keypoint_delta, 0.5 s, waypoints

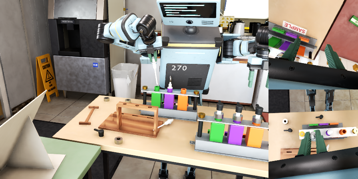R 97 261 1178, 22 83 51, 98 -17 -14, 13. L 537 326 961, 0 100 1, 99 0 -12, 62. Base. Camera 576, 0 34 94, 100 0 0

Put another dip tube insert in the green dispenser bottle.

R532510505497491511472502509 L500500500 B500500500
